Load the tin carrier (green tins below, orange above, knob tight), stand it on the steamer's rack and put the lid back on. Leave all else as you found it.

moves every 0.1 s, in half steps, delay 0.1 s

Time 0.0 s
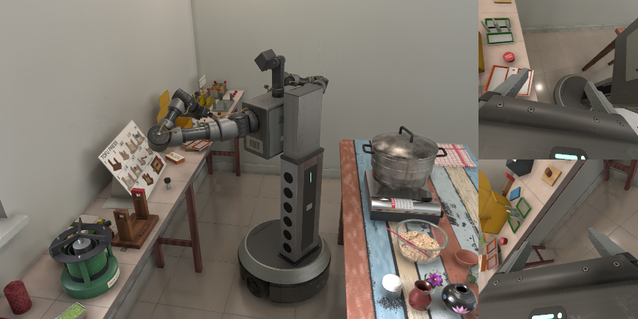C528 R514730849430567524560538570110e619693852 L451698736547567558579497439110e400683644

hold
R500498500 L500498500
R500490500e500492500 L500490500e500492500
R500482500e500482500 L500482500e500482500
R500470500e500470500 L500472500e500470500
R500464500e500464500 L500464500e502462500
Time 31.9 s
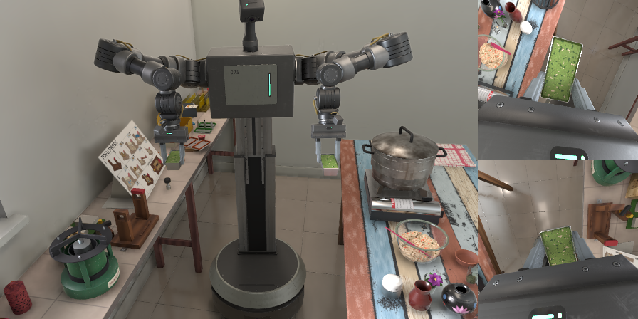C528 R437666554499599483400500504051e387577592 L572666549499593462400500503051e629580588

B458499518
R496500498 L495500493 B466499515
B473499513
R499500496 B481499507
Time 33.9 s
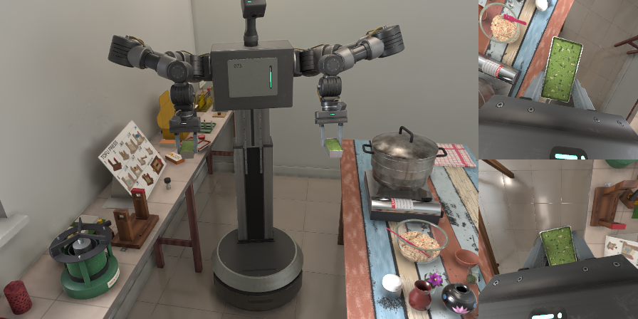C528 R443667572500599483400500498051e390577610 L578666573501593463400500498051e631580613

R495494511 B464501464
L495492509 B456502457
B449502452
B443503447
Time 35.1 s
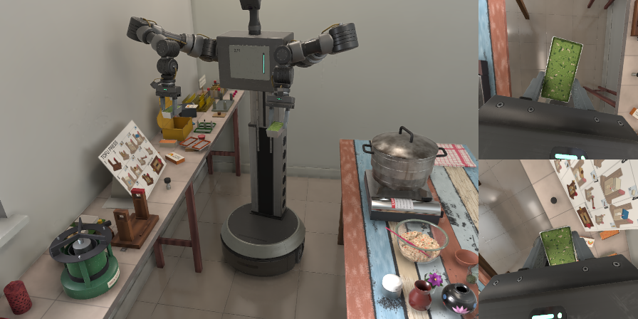C528 R408666688492599485411500545051e379577750 L529666627484593466410501544051e593580637

B436504443
B441504446
B448503453
R501500496 L501500496 B455502460
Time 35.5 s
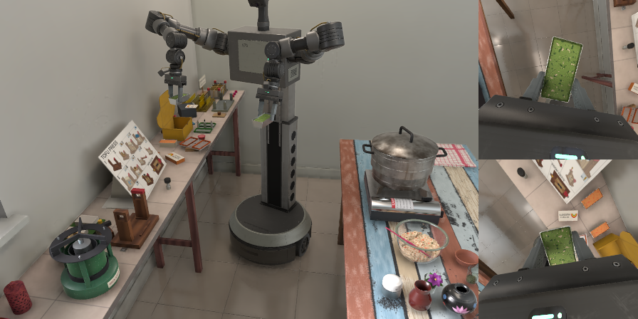C528 R411666732490598486419500559051e391577795 L519666651478593469419501559051e584580649

B463502468
B471502474
R501500494 B480501482
L501500496 B489501492
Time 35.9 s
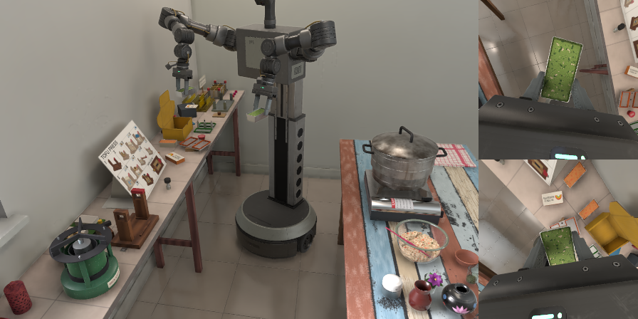C528 R416666755488598487425500566051e400577816 L516666664475593471425500566051e581580656

B497501495
B500501491
B501501481
L498500502 B501501471
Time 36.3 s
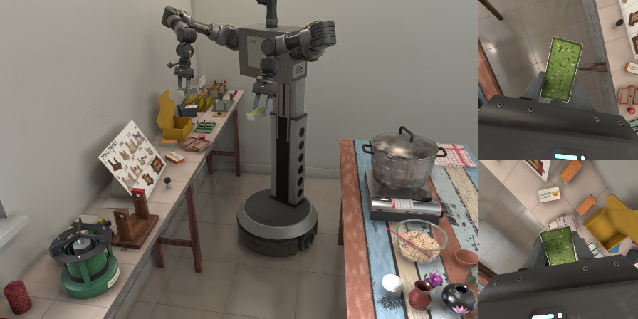C528 R416666757488599488426500568051e401577820 L515666665475593472426500567051e579580656

B501501463
R499498508 L497494508 B500501455
L498496504 B501501448
R500498502 B501501442
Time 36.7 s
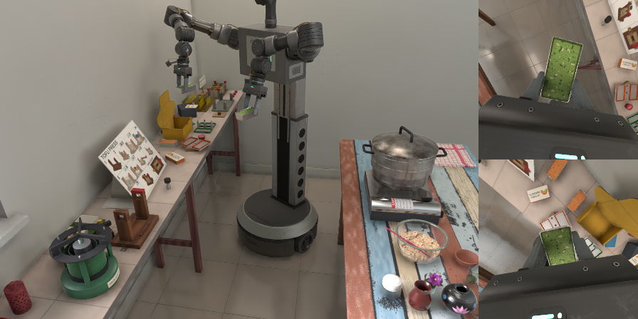C528 R411666773487599489434500576051e405577838 L499666670472593475434500575051e560580653

B501501435
B501501429
R501498504 B502501426
B502501421
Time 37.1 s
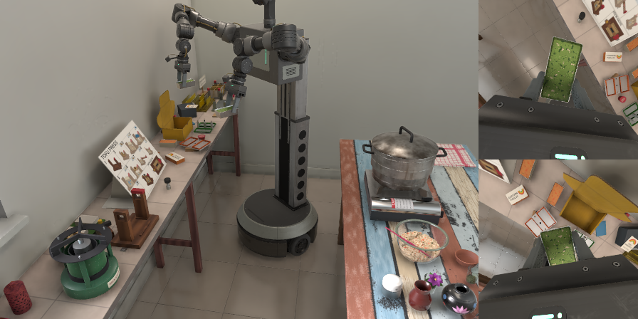C528 R408666799485599492450500587051e414577865 L474666681468593481449500586051e530580653

L499498504 B502501417
R502498502 B502501415
B502501414
B502501414
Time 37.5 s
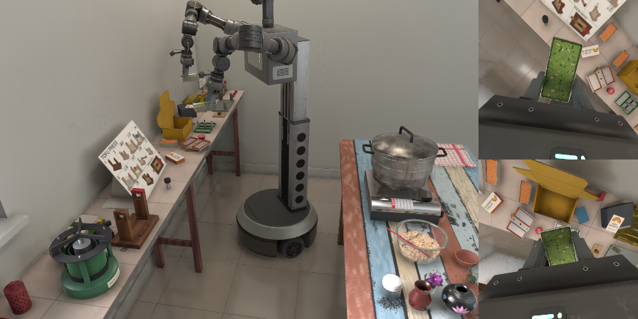C528 R411666833484599496472500596051e434577896 L447666702464593489472500596051e494580662

B502501415
B502501417
B502501418
B503501423
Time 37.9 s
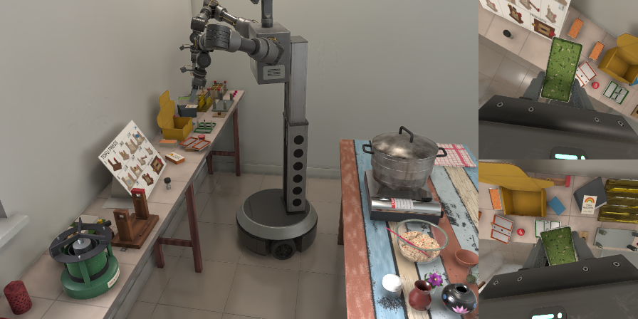C528 R422666865483599500497500600051e459577920 L426666730463593498496500600051e461580679

B503501428
B502501432
R500498498 B502502438
B502502446
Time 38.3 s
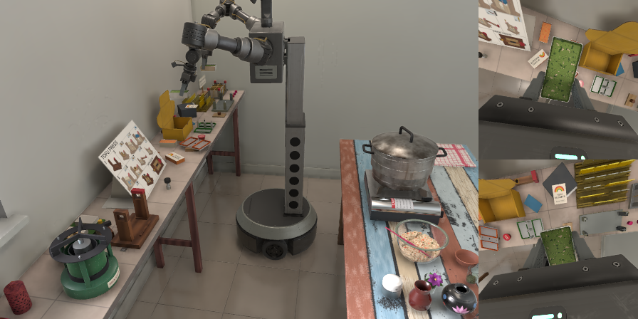C528 R438666889483599503517500599051e484577935 L413666756463593506517500599051e438580698

L502496496 B502502455
R501498496 B501502462
B501502471
B501502480
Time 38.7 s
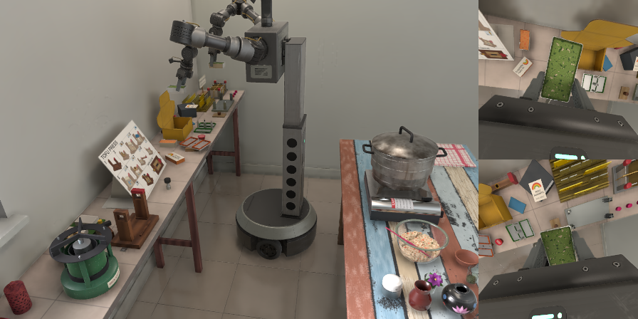C528 R449666902484599505530500596051e500577941 L408666773464593510529500596051e427580711

R500498498 L502498496 B501502490
R498498498
hold
hold
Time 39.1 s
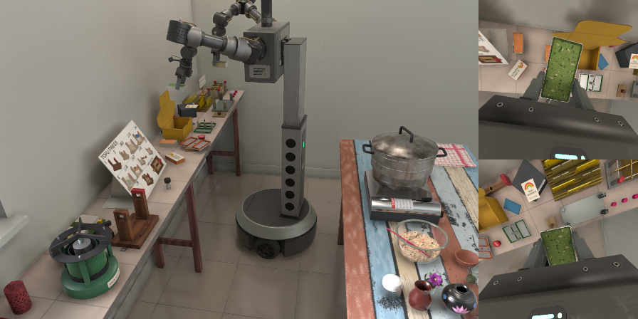C528 R452666905484599506532500595051e502577942 L407666777464593511532500595051e425580713

hold
R502498500
hold
hold
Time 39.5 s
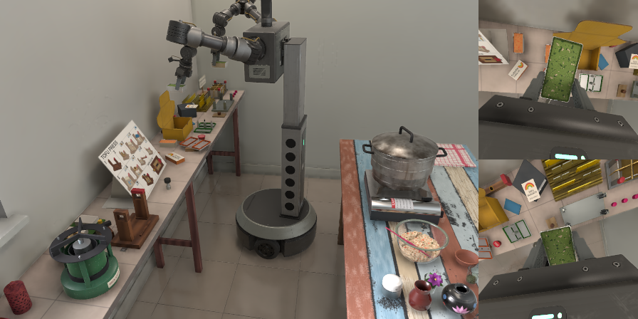C528 R452666904484599506532500595051e502577942 L407666777464593512532500595051e425580713

hold
R508512503 L508506513 B500500500
R515530506 L520514531500498500500
R527556513 L533524557e481480586
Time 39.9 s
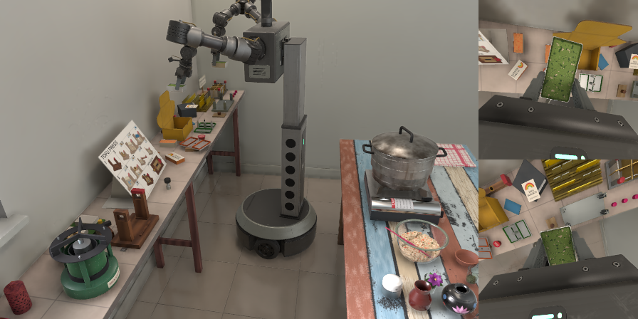C528 R452668904484599506532500595051e502579943 L408667778464593512532500595051e424580717

R530576516 L543532574500496500500e481476617
R526594515 L551540587500496500500e480488639
R517602508 L555544592500494500500
R508602503 L553550587
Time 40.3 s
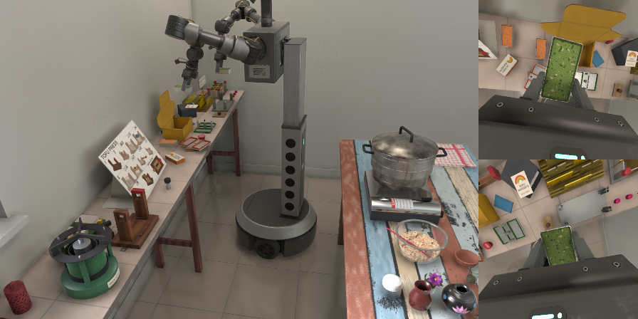C528 R457683907484599506532500595051e501591947 L417674793464593510529501596051e420578742

R504600499 L550558581502496500500
R502582498e487558504 L545570572502496500500
R504562499e490542501 L540580568502494500500
R504538501e496524501 L535590555500494500500
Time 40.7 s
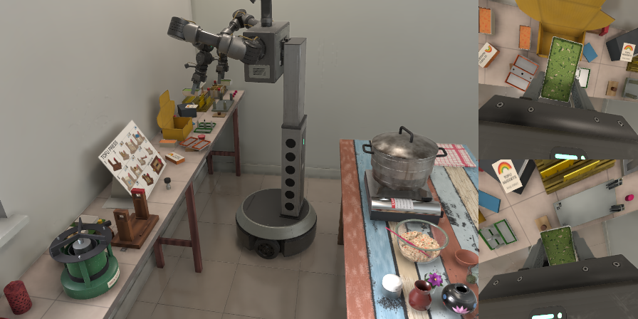C528 R458702907484599506532500595051e497603947 L426686809464593509526500597051e419589768

R502520500e496514499 L527596542
Re502506502 L519604529500496500500
L514610520502496500500
L510610513
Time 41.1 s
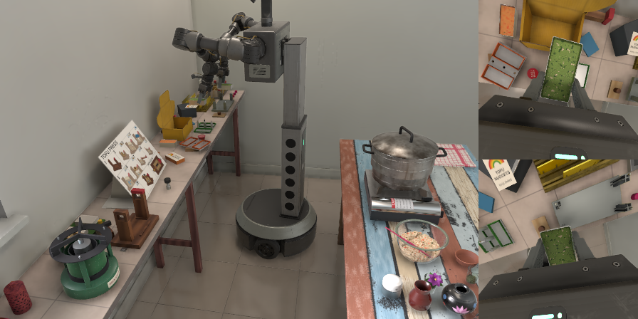C528 R458706908484599506532500595051e497605947 L431707817464593508522500597051e420608781

L509604511502496502500
L509590509
L507570509
L503542504500498500500
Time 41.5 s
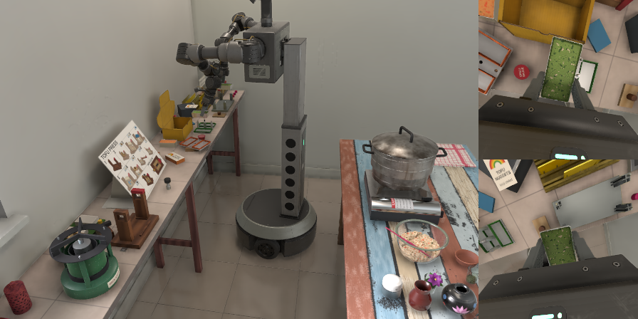C528 R458706908484599506532500595051e497605947 L433726820463593508520500598051e422625784

L502524502
R500498498
hold
hold
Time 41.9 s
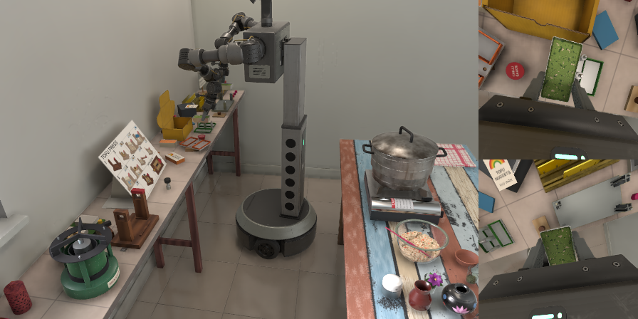C528 R458706907484599506532500595051e497605947 L433731820463593507519500598051e422628784

hold
L502516502
L503538506
L503556510e509566489
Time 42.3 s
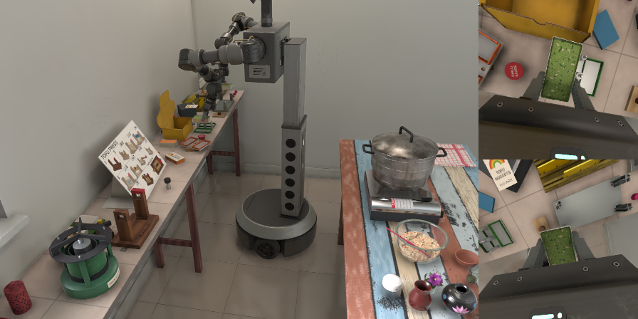C528 R458706907484599506532500595051e497605947 L433735821463593507519500598051e423631784

L503562510e512574483
L501556506
L502544502
L502530500
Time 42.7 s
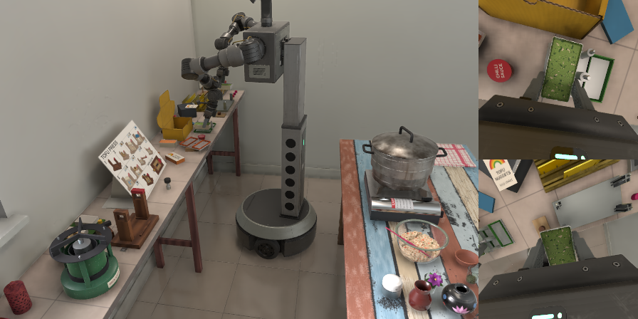C528 R458706907484599506532500595051e497605947 L433746823463593507519500598051e425642782

L502520500e503524488
hold
L500502498
hold
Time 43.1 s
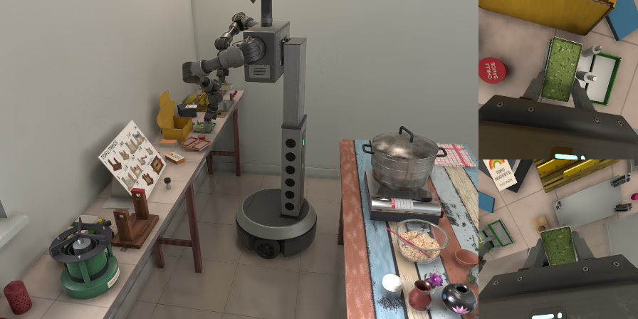C528 R458706908484599506532500595051e497605947 L433749823463593507519500598051e426646781

hold
hold
L500500500500500500510
L500500500500500500509
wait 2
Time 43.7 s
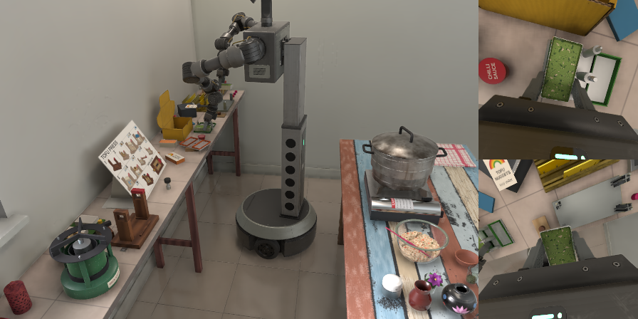C528 R458706907484599506532500595051e497605947 L433749823463593507519500598060e426646781

hold
hold
R497500490500498500500
R489502472
R479506447500496500500 L500490498
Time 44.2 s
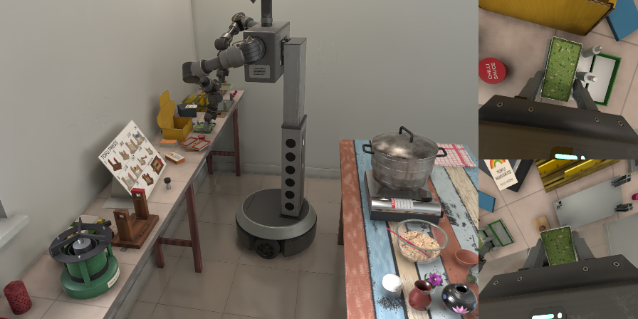C528 R457707906484599506531500595051e495605946 L433749823463593507519500598060e426646781

R465510423500496500500e430506445 L500472498
R456512404500494500500e415508425 L498448498
R453514395500494500500e412508412 L500424500
R453514391500494500500 L499406496500496500500
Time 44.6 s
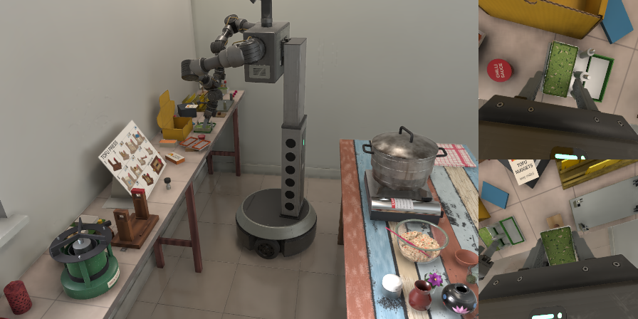C528 R449709888484599505528500596051e479607932 L433740822463593508519500598060e424640781

R453514391500494500500 L497398490500486498500e484410512
R453516391500494500500 L493402479499476496500e488388517
R453524393498492502500 L488414468499468494500e489384511
R460542402498492502500 L482440453499464492500e486416484
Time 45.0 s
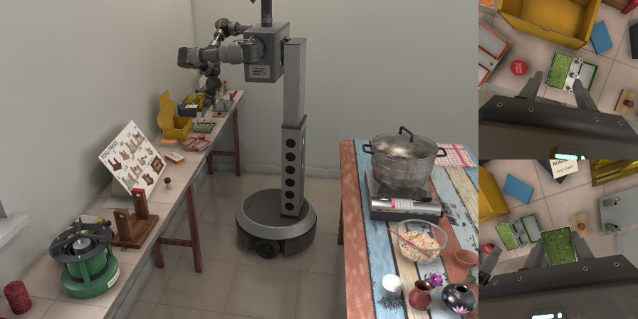C528 R440713867484599504524500597051e466611913 L432721819465593503506499600060e421620783

R464564417500494500500 L475464442499460492500
R472574436500496500500 L472484438499460492500
R479572457500496500500 L472498434499460492500
R487554474 L472500434501462492500
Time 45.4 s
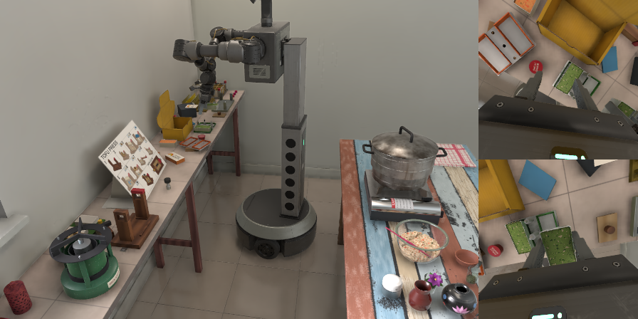C528 R434727853483599504520500598051e460623899 L427716807470595494479500598060e417614774

R496534487 L474500434501460492500
R499514494500498502500 L474500432501460492500
R500504498 L472500432499462492500
L472500432499462492500
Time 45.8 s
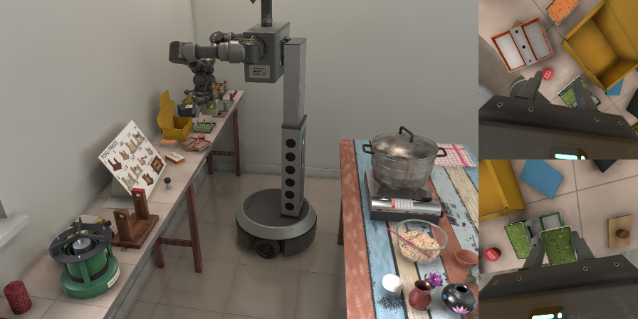C528 R433731851482598503519500598051e460627896 L421716794478597488453501589060e414614759

L470500434499460492500e494492433
L472506436501460492500e494498435
L474516438501460494500
L480534447501462494500
